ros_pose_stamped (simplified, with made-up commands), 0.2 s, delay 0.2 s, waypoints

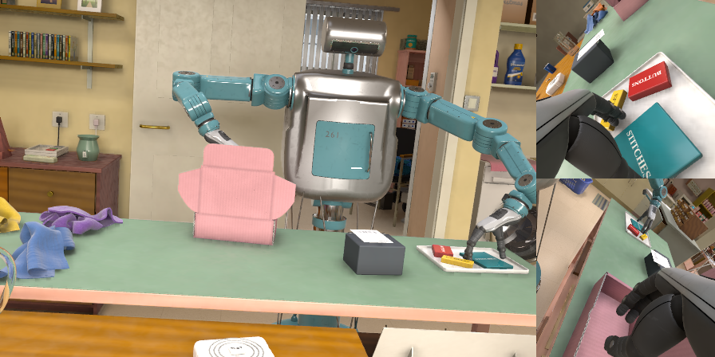R 383 -380 158, 0 -1 -100, 36 93 -1, 29, tips 15 25 124, 22 69 125, 4 70 125. L 567 339 23, 0 -1 -100, -29 96 0, 96, tips 15 12 123, 21 -106 124, 4 -106 125. Base. Camera 2010 -348 460, -98 5 -18, 4 100 8
right_pose: {position: {x: 0.3831, y: -0.3802, z: 0.1576}, orientation: {x: -0.182, y: -0.983, z: 0.005, w: 0.001}}
right_gripper: {position: 0.0294}
right_thumb: {thumb_x: 0.0154, thumb_y: 0.0247, thumb_z: 0.1240}
right_index: {index_x: 0.0215, index_y: 0.0686, index_z: 0.1250}
right_middle: {middle_x: 0.0039, middle_y: 0.0697, middle_z: 0.1250}
left_pose: {position: {x: 0.5667, y: 0.3392, z: 0.0234}, orientation: {x: 0.144, y: -0.990, z: 0.002, w: 0.001}}
left_gripper: {position: 0.0960}
left_thumb: {thumb_x: 0.0152, thumb_y: 0.0124, thumb_z: 0.1230}
left_index: {index_x: 0.0214, index_y: -0.1057, index_z: 0.1242}
left_middle: {middle_x: 0.0044, middle_y: -0.1061, middle_z: 0.1253}
base: {forward: 0.0000, left: 0.0000, turn_left: 0.000}

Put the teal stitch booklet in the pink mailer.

right_pose: {position: {x: 0.3832, y: -0.3798, z: 0.1578}, orientation: {x: -0.182, y: -0.983, z: 0.005, w: 0.001}}
right_gripper: {position: 0.0298}
right_thumb: {thumb_x: 0.0155, thumb_y: 0.0244, thumb_z: 0.1241}
right_index: {index_x: 0.0216, index_y: 0.0688, index_z: 0.1251}
right_middle: {middle_x: 0.0039, middle_y: 0.0698, middle_z: 0.1250}
left_pose: {position: {x: 0.5661, y: 0.3402, z: 0.0170}, orientation: {x: 0.145, y: -0.989, z: 0.002, w: 0.000}}
left_thumb: {thumb_x: 0.0154, thumb_y: 0.0116, thumb_z: 0.1230}
left_index: {index_x: 0.0213, index_y: -0.1059, index_z: 0.1238}
left_middle: {middle_x: 0.0044, middle_y: -0.1063, middle_z: 0.1253}
base: {forward: 0.0000, left: -0.0008, turn_left: -0.001}
